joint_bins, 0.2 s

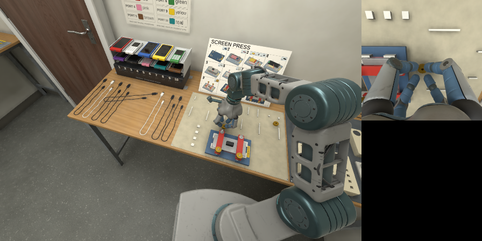R joints 67 -90 31 95 0 54 80, 508 19 46, 0 0 -100, 57 -82 0, 25, tips 0 -23 156, 20 0 156, 0 20 156, -20 0 156. Torso joints 530. Base. Camera 13 173 690, 59 8 -80, 13 -99 0

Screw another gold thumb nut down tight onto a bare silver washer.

129 129 131 130 128 123 126 47 128 127 129 131 128 129 128 131 129 125 128 129 128 128 128 128
